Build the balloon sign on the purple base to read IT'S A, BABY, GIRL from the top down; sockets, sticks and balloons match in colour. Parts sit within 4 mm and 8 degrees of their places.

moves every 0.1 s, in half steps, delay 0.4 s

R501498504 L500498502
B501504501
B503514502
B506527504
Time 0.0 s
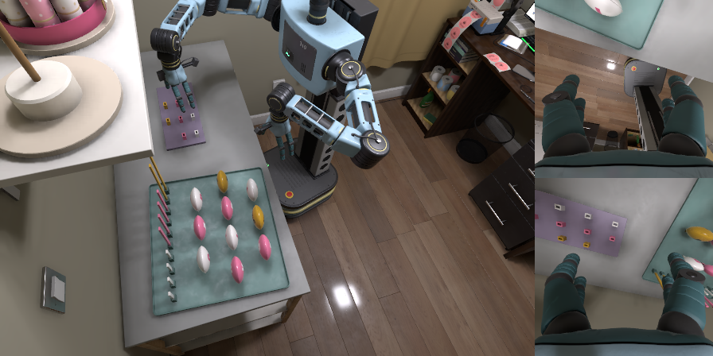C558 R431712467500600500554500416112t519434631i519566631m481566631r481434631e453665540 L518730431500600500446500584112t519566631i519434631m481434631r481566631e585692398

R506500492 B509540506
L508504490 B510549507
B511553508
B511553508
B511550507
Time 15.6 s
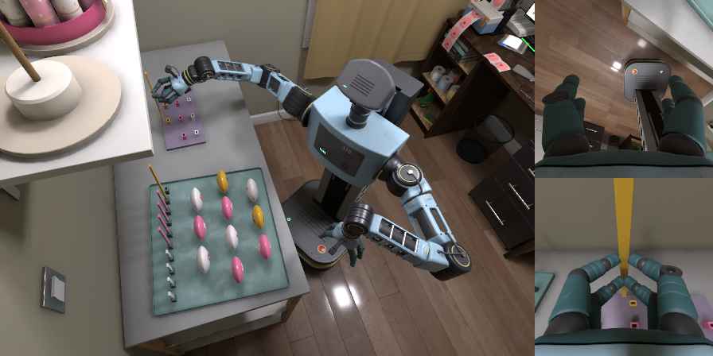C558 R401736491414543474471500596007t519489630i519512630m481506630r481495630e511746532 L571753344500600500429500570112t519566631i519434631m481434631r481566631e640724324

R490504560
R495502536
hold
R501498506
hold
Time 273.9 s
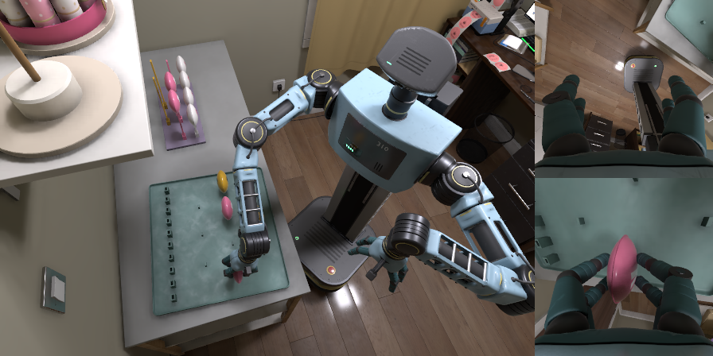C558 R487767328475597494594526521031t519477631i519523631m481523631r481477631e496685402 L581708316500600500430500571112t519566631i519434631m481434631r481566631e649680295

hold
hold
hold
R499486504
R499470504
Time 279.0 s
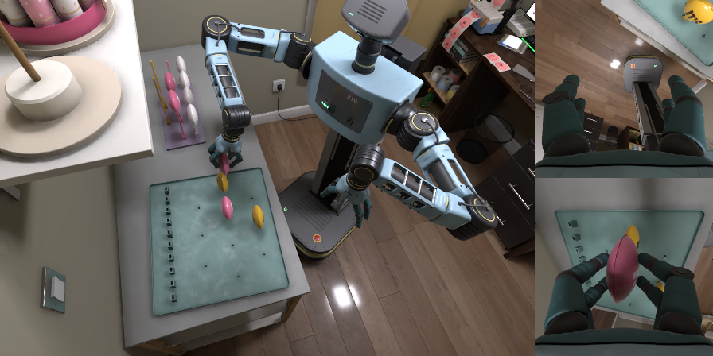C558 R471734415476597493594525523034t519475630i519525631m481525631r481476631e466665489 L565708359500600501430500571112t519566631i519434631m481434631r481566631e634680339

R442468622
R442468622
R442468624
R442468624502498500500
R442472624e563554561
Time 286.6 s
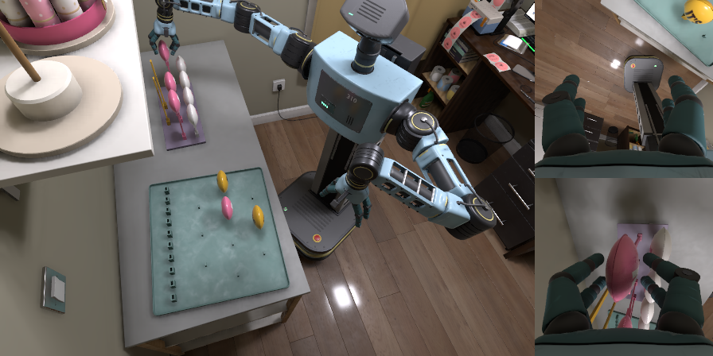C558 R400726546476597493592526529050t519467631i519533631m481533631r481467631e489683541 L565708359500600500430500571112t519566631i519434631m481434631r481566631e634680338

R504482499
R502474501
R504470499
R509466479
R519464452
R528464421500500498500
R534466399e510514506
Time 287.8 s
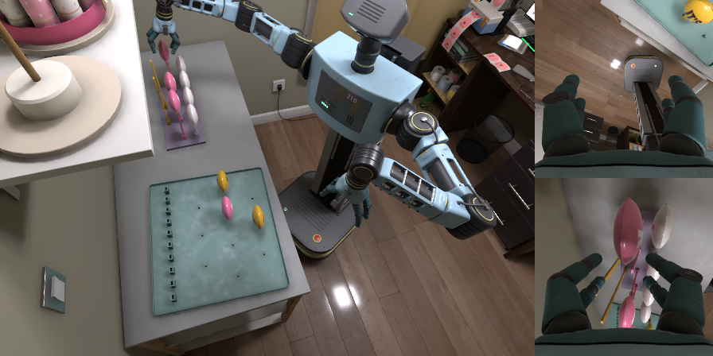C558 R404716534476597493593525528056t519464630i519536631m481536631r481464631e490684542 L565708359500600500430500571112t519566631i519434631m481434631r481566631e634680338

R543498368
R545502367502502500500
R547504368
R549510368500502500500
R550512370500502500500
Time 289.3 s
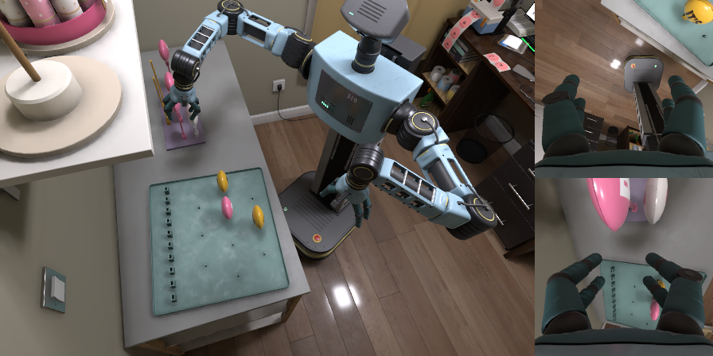C558 R434721450476597498594524524056t519464630i519536631m481536631r481464631e474672523 L565708359500600500430500571112t519566631i519434631m481434631r481566631e634680339

R572548391
R574548393496500499500e492496385
R574550393494500500500
R575550395
R573552395
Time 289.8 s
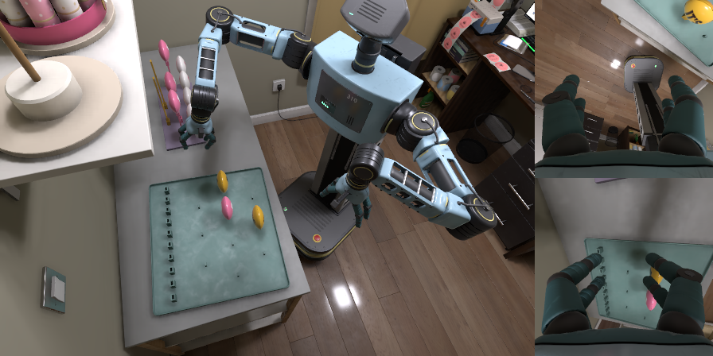C558 R449730425475597499594524522056t519464630i519536631m481536631r481464631e467667502 L565708359500600500430500571112t519566631i519434631m481434631r481566631e634680339

R573550397494500501500
R569548404
R563542414494500501500
R546532437
R530520462
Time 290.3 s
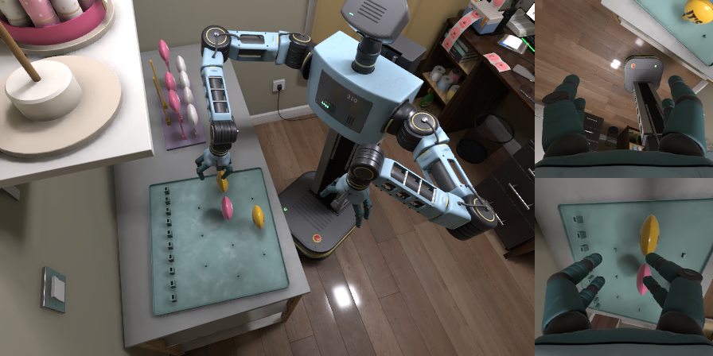C558 R464741402475597497594525522056t519464630i519536631m481536631r481464631e467669477 L565708359500600500430500571112t519566631i519434631m481434631r481566631e634680339

R515510484
hold
hold
hold
hold
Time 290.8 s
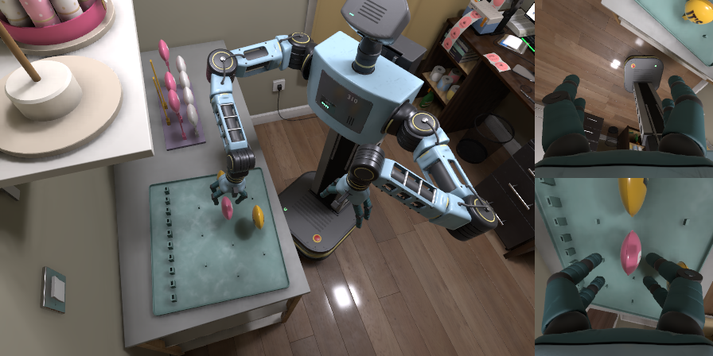C558 R476750384475597495594526521056t519464630i519536631m481536631r481464631e472674458 L565708359500600500430500571112t519566631i519434631m481434631r481566631e634680339

hold
R500498502
hold
hold
hold
hold
R497500505
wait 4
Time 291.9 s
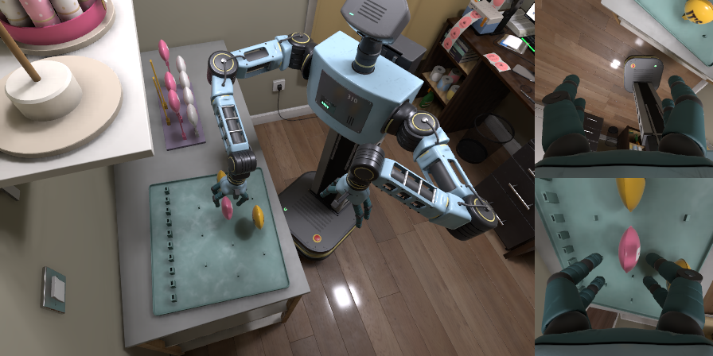C558 R476750383475597495594526521056t519464630i519536631m481536631r481464631e473674458 L565708359500600500430500571112t519566631i519434631m481434631r481566631e634680339

R499510502
R499524502e503504495
R497544503
R495556503
R493562506
R495558505t500503500i500496500m500496500r500504500
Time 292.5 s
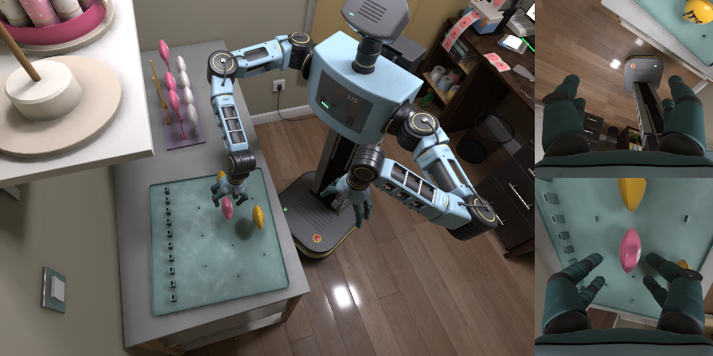C558 R476751384475597495594526521056t519464630i519536631m481536631r481464631e473674458 L565708359500600500430500571112t519566631i519434631m481434631r481566631e634680339

R497546505i500494500m500494500r500506500
R499534504i500497500m500496500r500504500
R499518502t500504500i500495499m500495499r500505499
Rt500501500i500501500m500501500r500500501
Ri500501500m500501500r500499500
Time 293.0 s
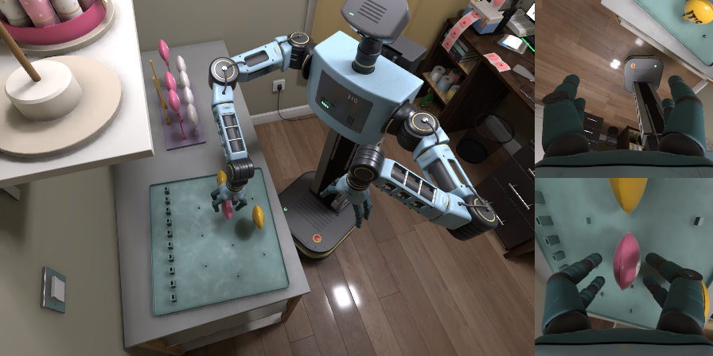C558 R475762384475597495594526521055t519464631i519536631m481536631r481464631e473679456 L565708359500600500430500571112t519566631i519434631m481434631r481566631e634680339

Rt500505501i500496501m500496501r500504501
Rt500505500i500495500r500505500
Ri500495500m500495500
Rt500505500i500495500m500495500r500505500
Ri500495500m500494500r500505500
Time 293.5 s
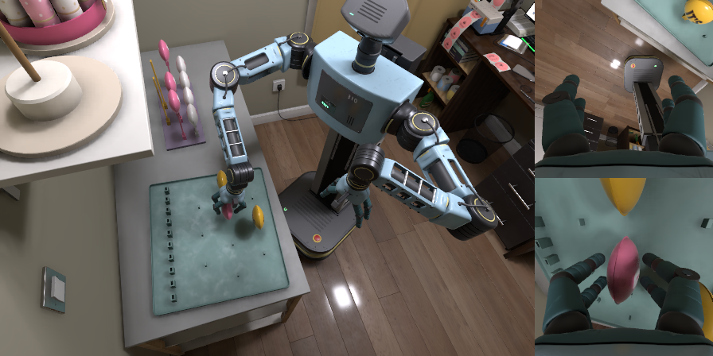C558 R474767384475597495594526521048t519468631i519532631m481532631r481468631e474682455 L565708359500600500430500571112t519566631i519434631m481434631r481566631e634680339

Rt500504500i500495500m500498500r500505500
Rt500501499i500497499m500497499r500503499
Rt500504499i500493498m500492498r500508498
Rt500507498i500488496m500486496r500512496
Rt500508498i500487496m500485496r500513496
Rm500487496
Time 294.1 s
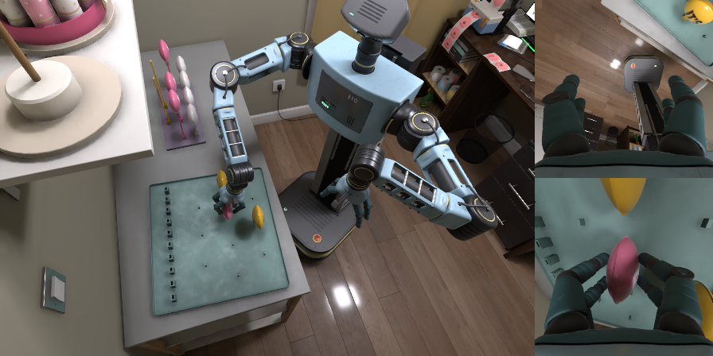C558 R474767384475597495594526521035t519475631i519526631m481527632r481474632e474682455 L565708359500600500430500571112t519566631i519434631m481434631r481566631e634680339

hold
Rr500512497
Ri500490498
hold
hold
R499478502
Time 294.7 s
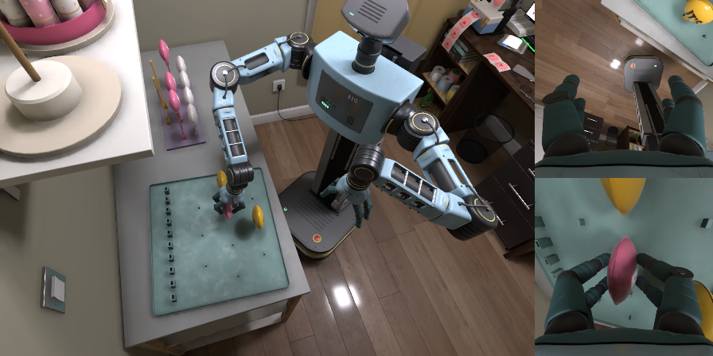C558 R475767384475597495594526521029t519477630i519523630m481524630r481477630e474682455 L565708359500600500430500571112t519566631i519434631m481434631r481566631e634680339

R499456502
R500432500
R500420502
R496412517
R483410539500500498500
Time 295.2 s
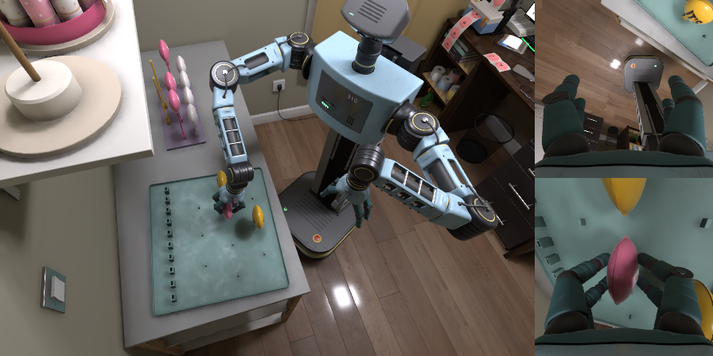C558 R474765384475597495594526521032t519477630i519524631m481525631r481476631e474681456 L565708359500600500430500571112t519566631i519434631m481434631r481566631e634680339

R470416569500498498500
R457424593
R450438612502498500500e475466614
R449446618502498500500
R450454622502498500500i500487496
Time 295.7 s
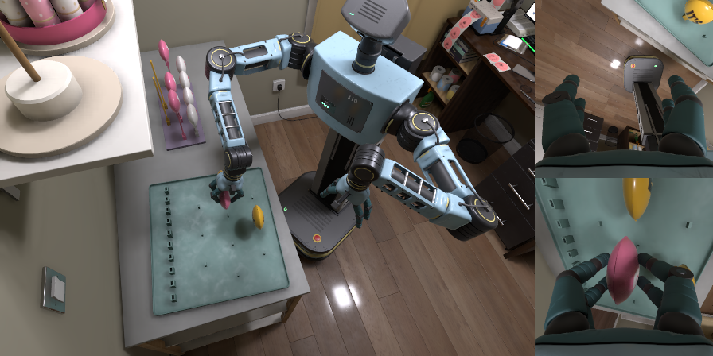C558 R473747388475597494594526521032t519476630i519525631m481525631r481476631e471673461 L566708359500600501430500571112t519566631i519434631m481434631r481566631e634680339

R451458624502498500500
R451462626502498500500
R451464626502498500500
R451464626502498500500
R451466626504498499500
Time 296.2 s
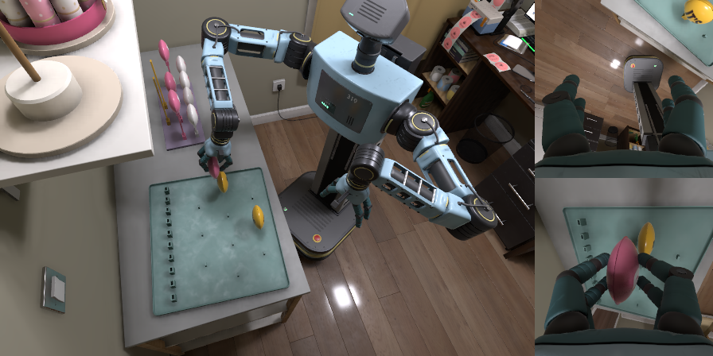C558 R462734412475597493594526523032t519476630i519525631m481526631r481475631e466666487 L565708359500600501430500571112t519566631i519434631m481434631r481566631e634680339

R453464625504498499500
R453464625502498500500
R454464627502498500500
R452464628502498500500
R452464628
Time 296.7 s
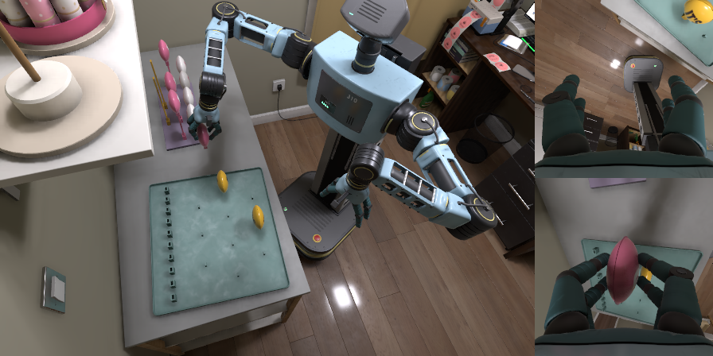C558 R452726439476597493594525525032t519476630i519525631m481526631r481475631e471671517 L565708359500600500430500571112t519566631i519434631m481434631r481566631e634680339

R451466626502498501500e557544556
R453466625502498501500e550544541
R451466626
R451468626502498500500
R447468625
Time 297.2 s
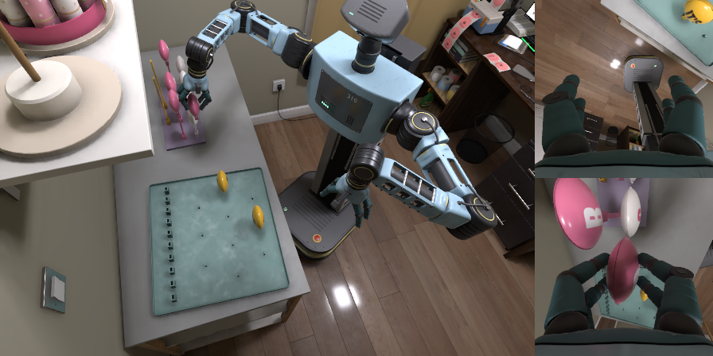C558 R441718467477597492593524526032t519476630i519525631m481526631r481475631e484680537 L565708359500600500430500571112t519566631i519434631m481434631r481566631e634680339

R444472623
R440476622e507506504
R433482618502500501500e498500499
R423492610e485490491
R411508590e473476484
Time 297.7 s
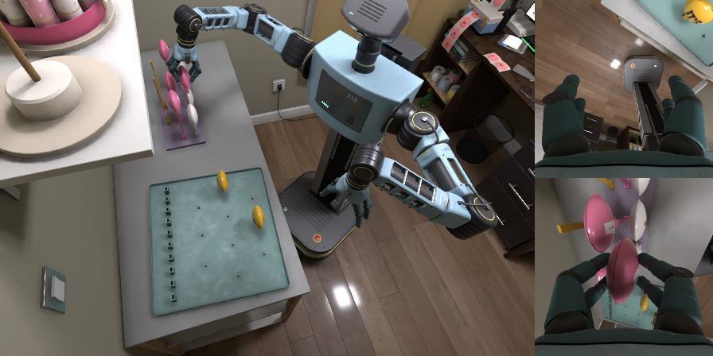C558 R430710494477597492593524528032t519476630i519525631m481526631r481475631e494687545 L565708359500600500430500571112t519566631i519434631m481434631r481566631e634680339

R406522567501500504500e465474476
R421526540
R445520518
R473512507
R490504502503502503500
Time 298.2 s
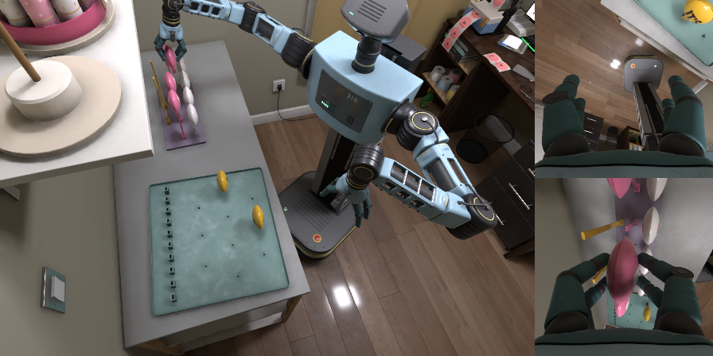C558 R413709517478597491593524528032t519476630i519525631m481526631r481475631e493686544 L565708359500600500430500571112t519566631i519434631m481434631r481566631e634680339

hold
hold
hold
hold
hold
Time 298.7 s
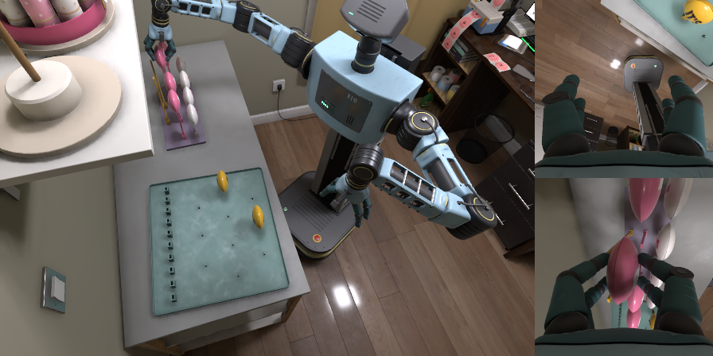C558 R403713521476597492593525528032t519476630i519525631m481526631r481475631e488683540 L565708359500600500430500571112t519566631i519434631m481434631r481566631e634680339

hold
hold
hold
R504498499
R506498499
hold
R506496499
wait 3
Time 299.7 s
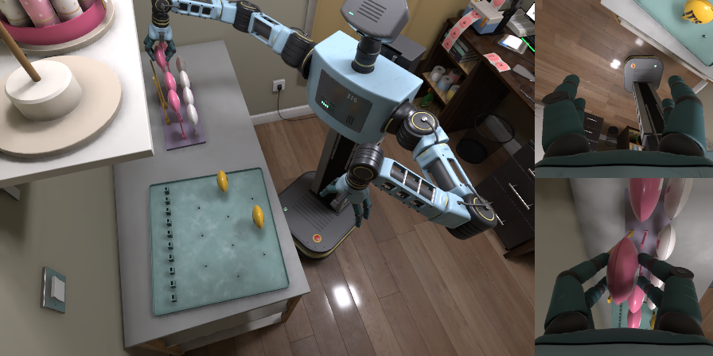C558 R403713521476597492593525528032t519476630i519525631m481526631r481475631e488683541 L565708359500600500430500571112t519566631i519434631m481434631r481566631e634680339

R504498501
R509500502
R512502505
R512504507
R512504507
R512506505
R511506503
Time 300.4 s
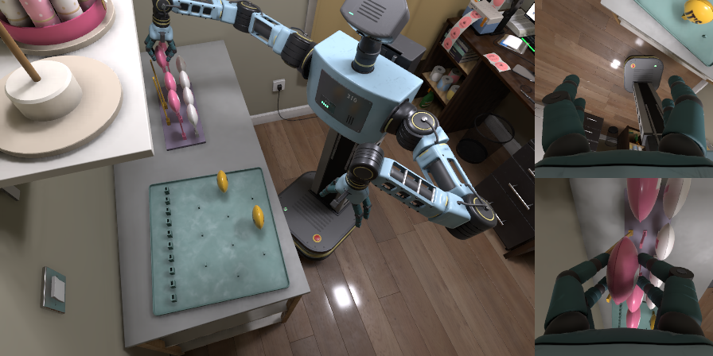C558 R404713521476597492593525528032t519476630i519525631m481526631r481475631e489683541 L565708359500600500430500571112t519566631i519434631m481434631r481566631e634680339

R509508504
R507510504
R507510502
R506510500
R506510500
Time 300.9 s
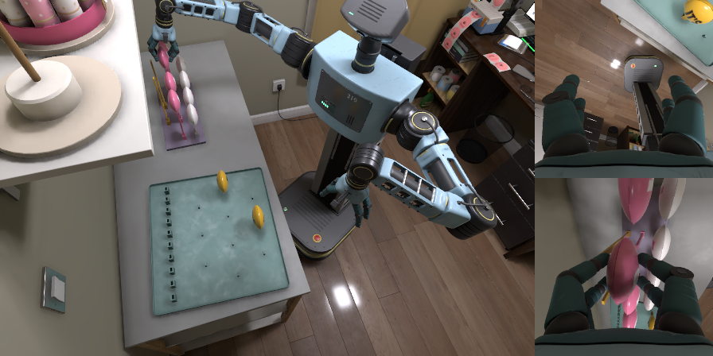C558 R406714522476597492593526528032t519476630i519525631m481526631r481475631e490684542 L565708359500600500430500571112t519566631i519434631m481434631r481566631e634680339

R506510500
R504510501
R504510501
R502512501
R502512501
